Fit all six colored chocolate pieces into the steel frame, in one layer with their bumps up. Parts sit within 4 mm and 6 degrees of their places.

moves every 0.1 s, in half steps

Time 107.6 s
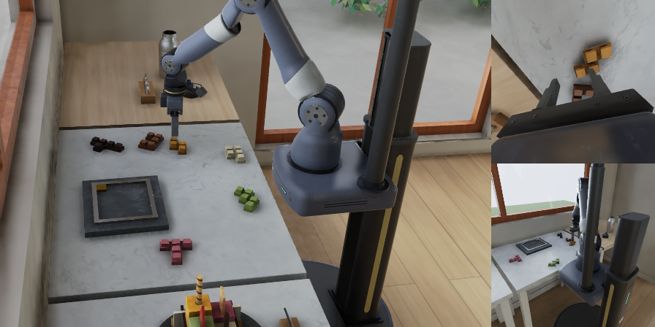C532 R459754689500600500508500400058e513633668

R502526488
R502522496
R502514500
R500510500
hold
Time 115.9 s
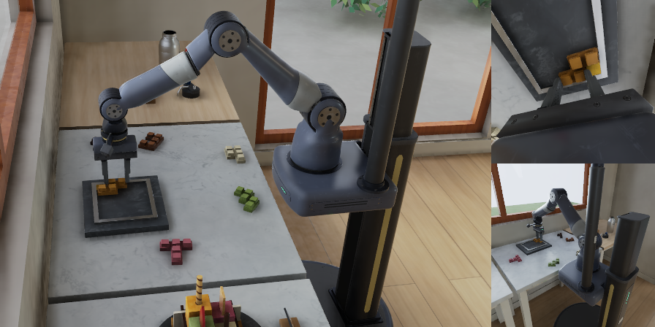C532 R427753612501600500403501476045e496649631

R500506502
R498504502
R498502504
R500502502
R500500502500500502500
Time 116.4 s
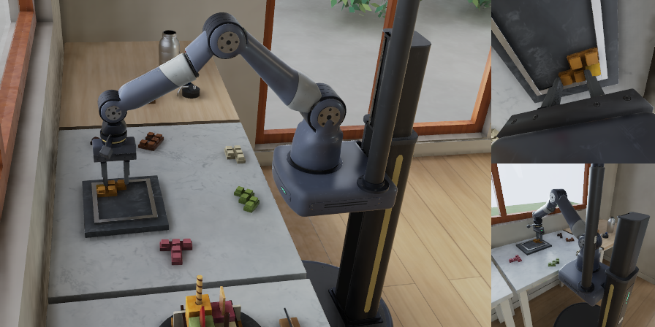C532 R426755612500600500403500476045e495650631

hold
hold
R502500504500500500510
hold
R502498502
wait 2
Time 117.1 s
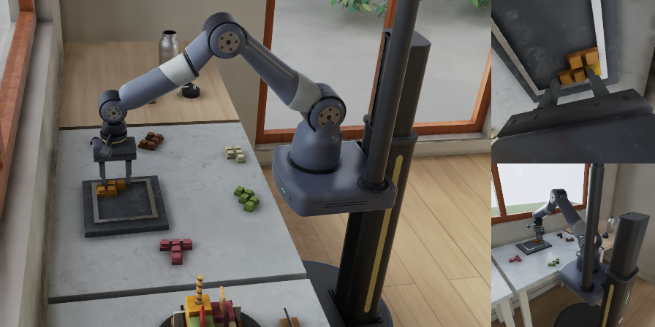C532 R426755613500600500403500476055e495650631

hold
R502494502
R502488502
R502476502
R500470508500496500500
R495472530500486500500
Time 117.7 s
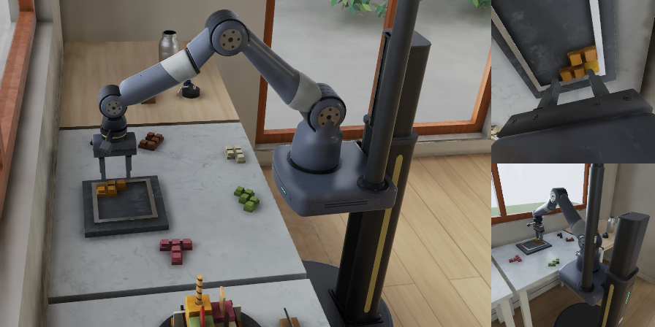C532 R426750613500600500403500475055e496648631

R487478558500474500500
R480486590500460500500
R472494615500448500500
R471498627500444500500
R471500631500442500500
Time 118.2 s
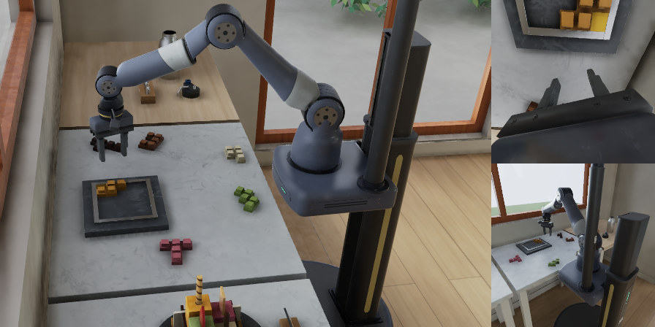C532 R420748638500600500420500440055e494648644

R471500629500442500500
R473500625502442500500
R476504611502448500500
R480508590502458500500
R485512562500472502500
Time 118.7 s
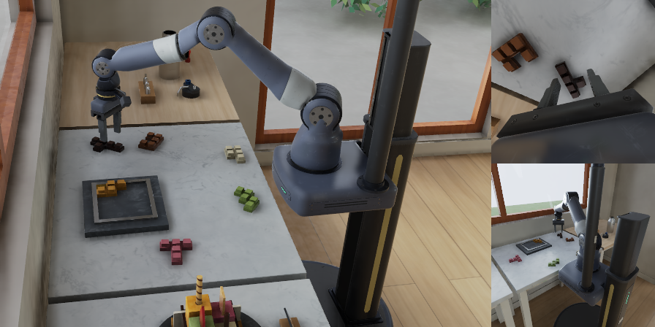C532 R412749669501600500457500410055e489656659

R493510534500484502500
R498506514
R502502504502498500500
hold
hold
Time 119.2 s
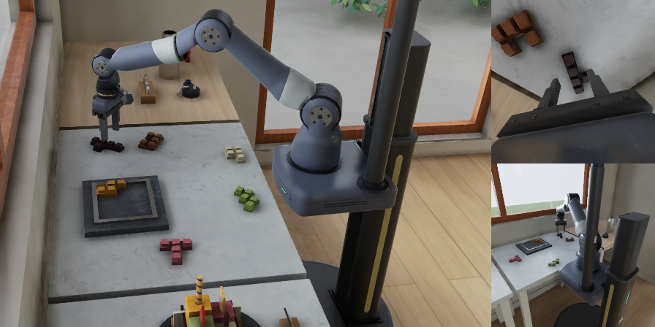C532 R411751673500600500465500407055e488658661

hold
hold
hold
R502498498
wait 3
R502504502500500500475
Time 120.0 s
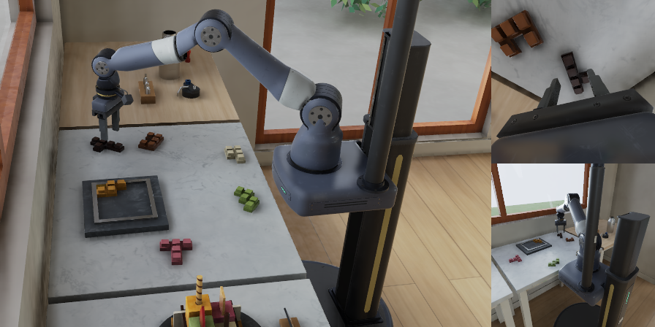C532 R411751673500600500464500407054e488658661

R502512502
R502522502
R502530502
R502530502
R502524500
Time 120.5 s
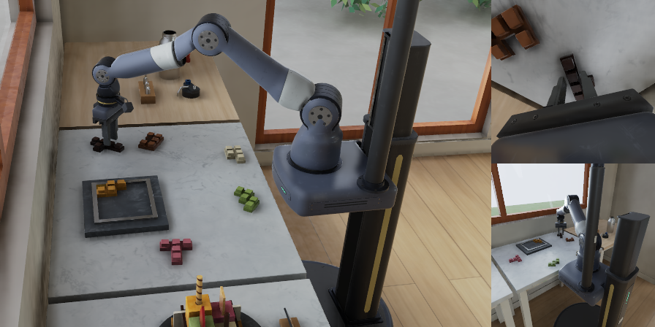C532 R411758673500600500464500407030e486661662

R502516500
R502508500
hold
hold
R502498500500500500495
hold
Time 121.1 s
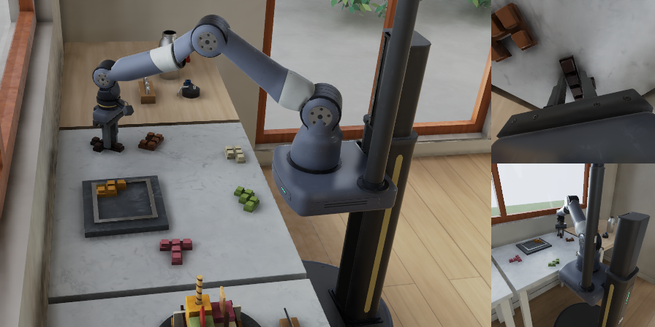C532 R411760673500600500464500407025e486662662

R500498500500500500495
hold
R502498500500500500495
hold
hold
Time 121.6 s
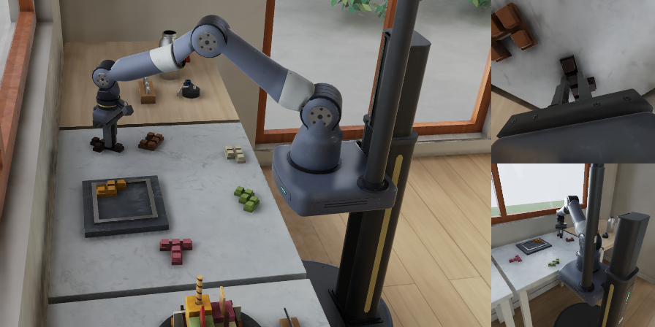C532 R411760673501600500464500407018e486662662

R502492500
R502482500500500502495
R502466498
R502454494500496500500
R505450472500478500500
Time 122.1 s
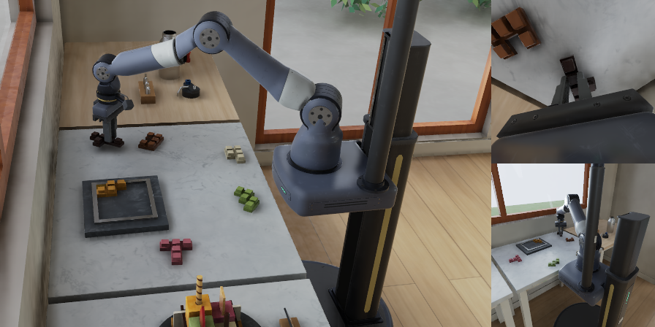C532 R411754673500600500465500406018e488659661

R509454444500458500500
R512466410500434498500
R516480388500416498500
R517490374500406500500
R517496374500404500500
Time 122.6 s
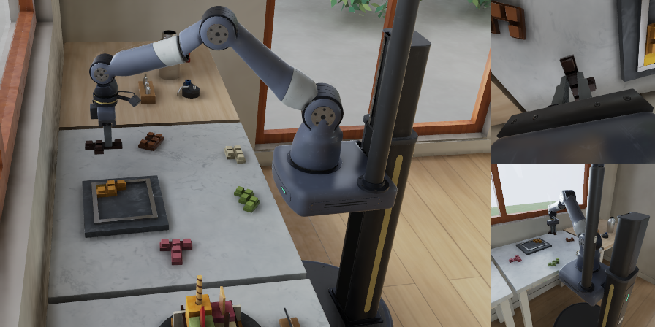C532 R414746648500600500528500404018e491652649

R517498372500402500500
R517500374500404500500
R517498374500406500500
R517498374500404500500
R517498378498406500500
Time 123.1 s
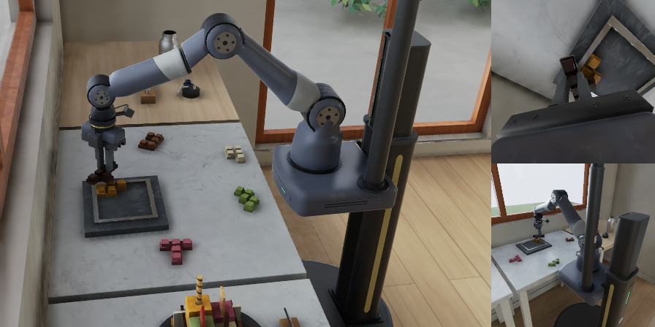C532 R419746614500600501593500463018e494651632

R516498386498412498500
R512500406500428500500
R511502432500448500500
R507510460498468500500
R504516484498486500500
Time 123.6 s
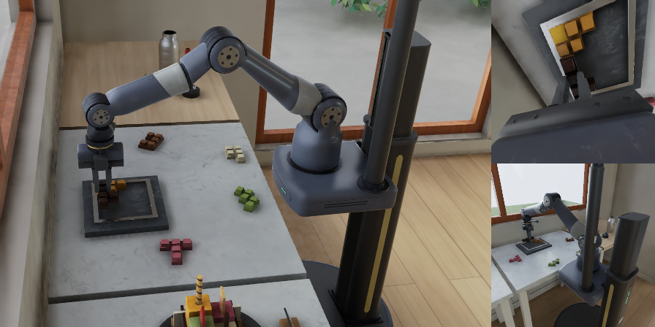C532 R422747591500600500598500522018e494656620

R502520498
R502518500
R502510502500500500500
R502504502
hold
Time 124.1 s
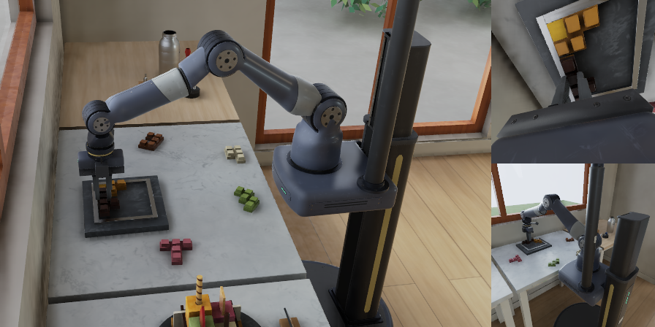C532 R422752590500600500597500524018e493657620

hold
hold
hold
hold
R500498502
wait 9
R502500502
R502504502
R502506502
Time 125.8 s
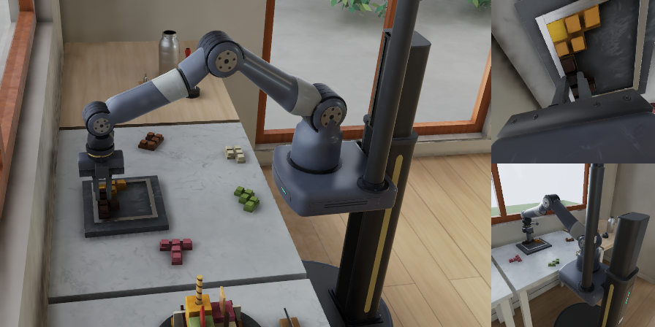C532 R422753590500600500597500524018e493658620

R502506502
R500506502
R500506502
R498504500
R500502500
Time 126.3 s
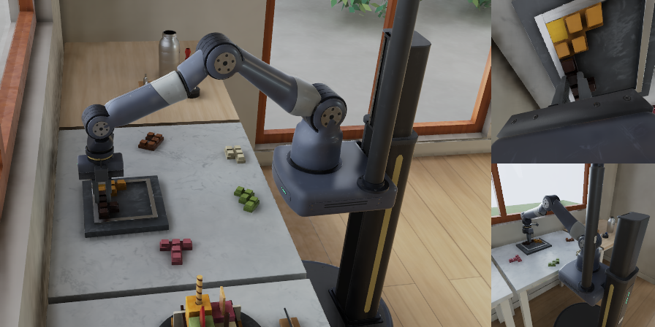C532 R421755590500600500597500524018e492659619

hold
R502500502
hold
hold
hold
R502498502500498500510
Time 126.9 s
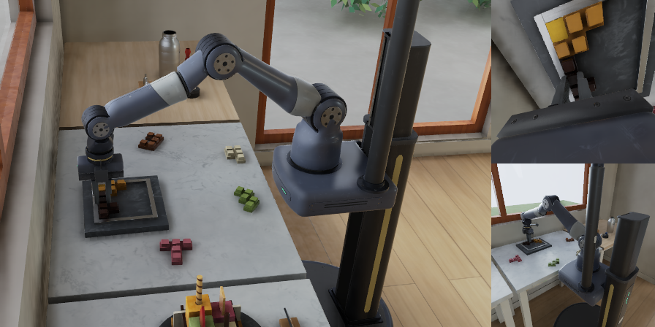C532 R421755590500600500597500524018e492659619

hold
hold
hold
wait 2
R500492502
R500486502500500502503
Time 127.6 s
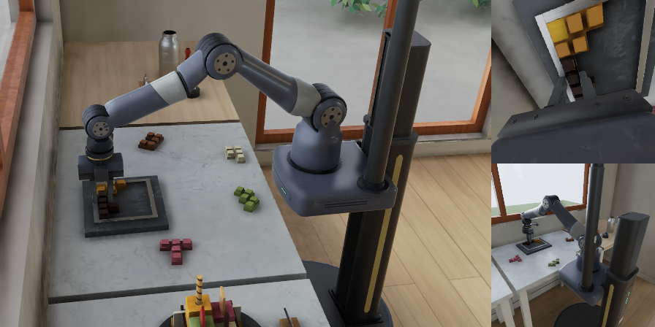C532 R421754590500600500597500525029e492659619

R502476502
R504468508500502500500
R509470532500506500500
R515478560500510500500
R524486596500516500500
